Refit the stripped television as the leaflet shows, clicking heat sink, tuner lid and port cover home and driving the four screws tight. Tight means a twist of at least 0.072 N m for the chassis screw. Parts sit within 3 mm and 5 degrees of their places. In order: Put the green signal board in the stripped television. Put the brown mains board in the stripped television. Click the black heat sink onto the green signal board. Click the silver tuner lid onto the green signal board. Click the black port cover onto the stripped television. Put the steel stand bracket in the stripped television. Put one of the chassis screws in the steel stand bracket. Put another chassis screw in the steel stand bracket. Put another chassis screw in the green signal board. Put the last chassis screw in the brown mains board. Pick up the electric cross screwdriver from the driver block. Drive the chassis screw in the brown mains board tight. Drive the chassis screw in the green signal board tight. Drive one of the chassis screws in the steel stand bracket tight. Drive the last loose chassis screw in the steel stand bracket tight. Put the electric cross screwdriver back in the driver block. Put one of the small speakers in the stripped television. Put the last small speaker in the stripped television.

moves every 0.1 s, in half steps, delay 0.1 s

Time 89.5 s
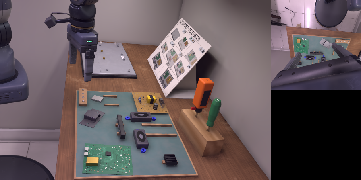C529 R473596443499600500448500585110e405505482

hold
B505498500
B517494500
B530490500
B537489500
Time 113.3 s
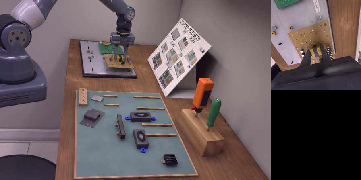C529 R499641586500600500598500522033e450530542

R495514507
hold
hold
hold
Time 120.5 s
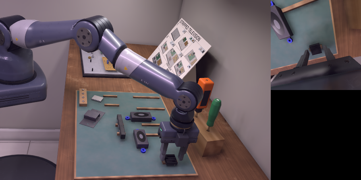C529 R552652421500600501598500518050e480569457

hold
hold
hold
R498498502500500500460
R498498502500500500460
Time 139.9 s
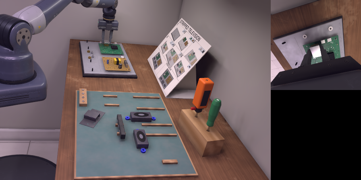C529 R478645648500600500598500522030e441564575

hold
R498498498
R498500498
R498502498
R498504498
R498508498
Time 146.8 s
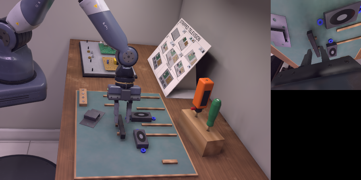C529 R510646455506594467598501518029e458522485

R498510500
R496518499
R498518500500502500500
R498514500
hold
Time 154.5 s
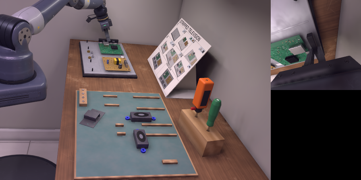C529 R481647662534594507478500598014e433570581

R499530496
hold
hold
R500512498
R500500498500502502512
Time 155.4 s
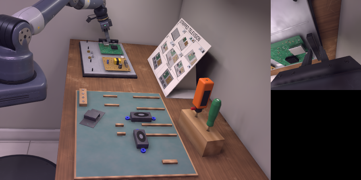C529 R481647662533594507479500598026e433570581

R498496498
hold
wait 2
R500490498
R499480496
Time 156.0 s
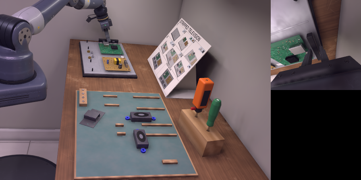C529 R481647662533594507479500598026e433570581

R500458486
R500442472500502502500
R501442439499506504500
R500456405499508506500
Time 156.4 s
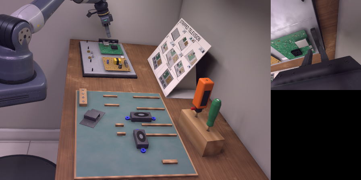C529 R481637655532595506481500598026e433556576

R499472383499508506500
R499488370499510506525
R499502370499510508500
R499506366499510508500
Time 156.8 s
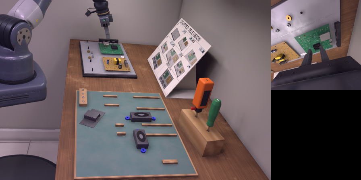C529 R481633629528596504487499599037e433534560

R499506365497510508500
R497506364497510508500
R499506366499510506500
R499506368499510506500
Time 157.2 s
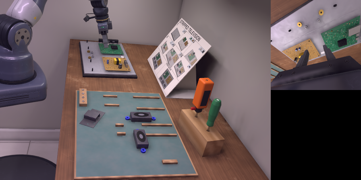C529 R481635600523597502495499600051e433522546

R499506366499510508500
R499506366499510508500
R501506367499512506500
R501506369499512506500
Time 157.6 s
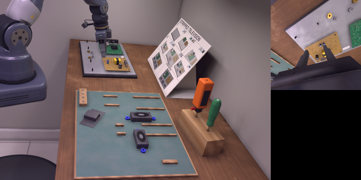C529 R481636571518598500503499600051e433514531

R499504370499510508500
R499504368499510508500
R501506369499510506500
R501506371499510506500
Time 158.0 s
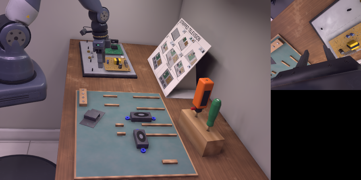C529 R481638542513599499510499599051e434510518

R501506371499510506500
R501506371501510506500
R501506369501510506500
R501506369499510506500
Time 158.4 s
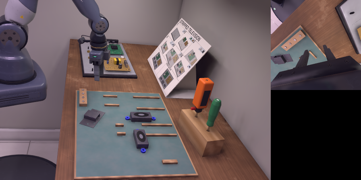C529 R482639514508600500518498598051e435508505

R501506369499510508500
R501506371499508508500
R501510369499510506500
R502516373499510506500
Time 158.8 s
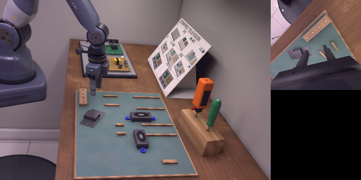C529 R482641486503600501525499597051e438509492

R503528395499508506500
R503538426499504504500
R502536458500502502500
R500524484
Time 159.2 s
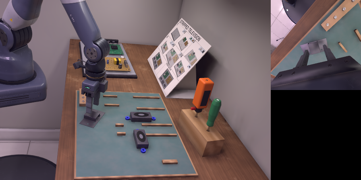C529 R482648469500600502529499596051e445514482

R500512498
hold
hold
hold
hold
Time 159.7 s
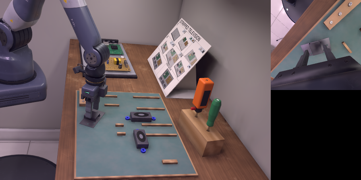C529 R482649469500600501529499596051e446515481

hold
R500500502
R500502502
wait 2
R498510500
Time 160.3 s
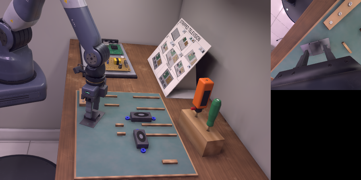C529 R482650469500600501529499596051e447515481

R498520500
R498520500
R500514500
R500508500
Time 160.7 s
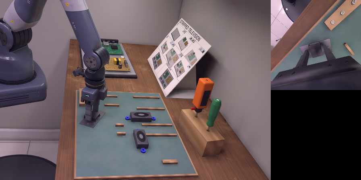C529 R482653469499600501529499596051e450518480

hold
hold
R500500500500500500460
R500500502500500500460
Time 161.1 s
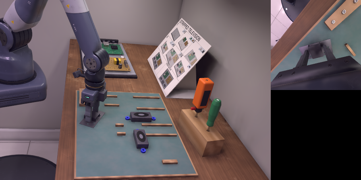C529 R482654469499600501529499596046e450518480

R498500502500500500460
R498498500500500500462
hold
hold
hold
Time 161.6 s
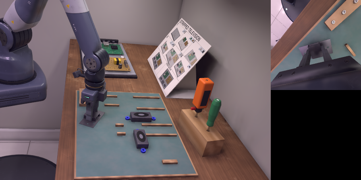C529 R482654469499600501529499596037e450518480

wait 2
R500488500
R500474502
R499446506
R495424518500498500500
R490424555500494500500
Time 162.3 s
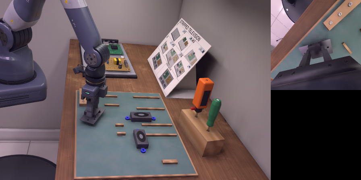C529 R482646470500600501529499596037e441512484

R484442597500490500500
R480464622500488500500
R477484630500486500500
R477498630502486500500
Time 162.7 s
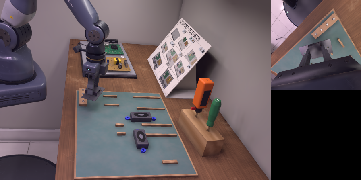C529 R478635491500600500522500598037e430506497

R477502634502486500500
R479504632502486500500
R479504632502486500500
R478504634502486500500
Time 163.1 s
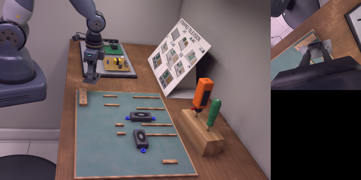C529 R473635520500600499511501599037e429506508

R476504636502484500500
R476504636502484502500
R478504634502486502500
R479504632502486500500
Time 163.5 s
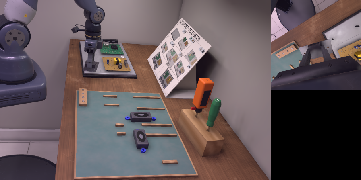C529 R468636552499600499499501600037e430509521

R477504634502486500500
R477504632502486500500
R479504630502486500500
R478506634502486500500
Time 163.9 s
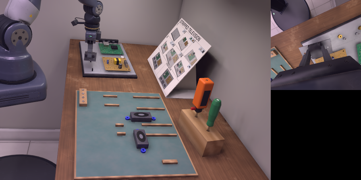C529 R463637578500600499489501599037e430515536

R479510628502486500500
R482524611502488500500
R486538585502490500500
R491536549
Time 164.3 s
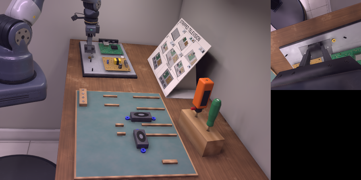C529 R459641603500600499479501598037e430525551

R497526518
R500514502
R500504498
hold
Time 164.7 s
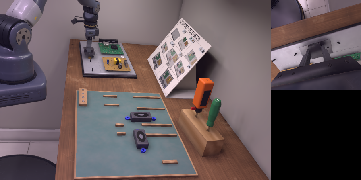C529 R458646608500600500478500598037e431527554

hold
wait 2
R501496494
hold
hold
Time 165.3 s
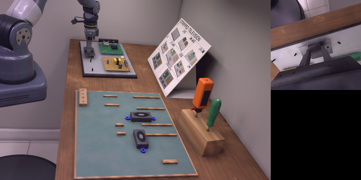C529 R458646607500600500478500598037e431527554

hold
R500500498
R500506498
R500508498
R500508498
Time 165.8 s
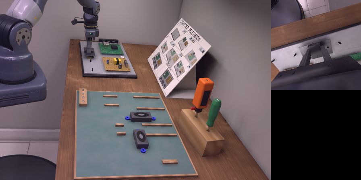C529 R458647607500600500478500598037e431528555

R500510498
R500510498
hold
hold
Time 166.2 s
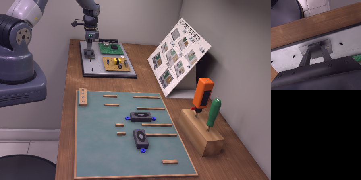C529 R458649608500600500478500598037e432529556

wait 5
R499498496500500500512
hold
hold
hold
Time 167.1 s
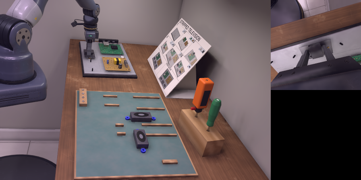C529 R458649607500600500478500598049e432529555

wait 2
R500486498
R501468494
R501450478
R503438454
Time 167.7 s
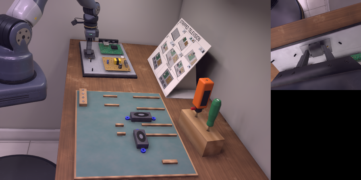C529 R458645607500600500478500598049e430525552

R505450426
R508470406
R509486394
R507498394500500500469
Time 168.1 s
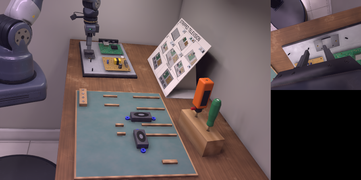C529 R460636590500600500478500598049e428515538

R508504392
R509506394
R510508392
R508508392
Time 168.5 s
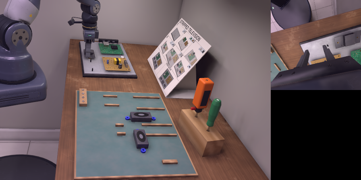C529 R462637564499600501478499598036e428510526

R507508394
R509508396
R509508394
R508508392
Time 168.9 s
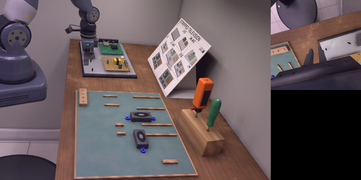C529 R464639543499600501478499598018e428507516

R509510394
R511514397
R508526406
R506538418
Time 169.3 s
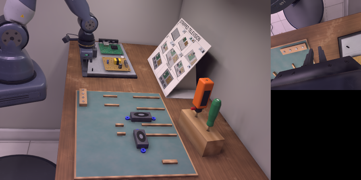C529 R465642521499600501478499598018e432507507

R505538450
R503530478
R501518494
hold
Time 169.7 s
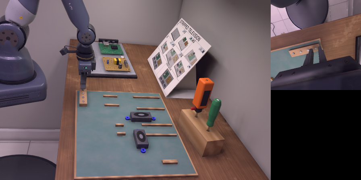C529 R466649512499600501478499598018e440510505

hold
hold
hold
hold
R502500502
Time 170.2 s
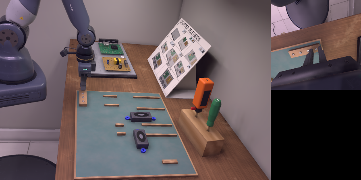C529 R466649512499600501478499598018e440510506

hold
hold
hold
R498508500
R498516500
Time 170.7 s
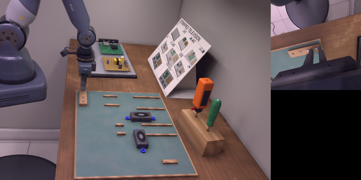C529 R466650512499600501478499598018e441511506

hold
hold
R500500498
hold
R500500500500500500481
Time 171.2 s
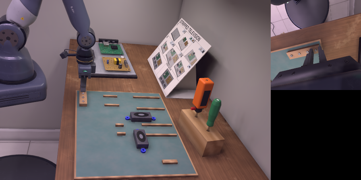C529 R466652512499600501478499598018e443512506

hold
hold
hold
hold
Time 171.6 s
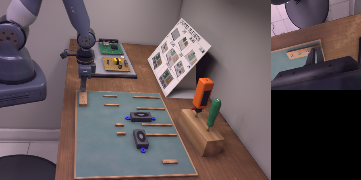C529 R466652512499600501478499598008e443512506

hold
R500486500
R499470504
R496454526
R496448552
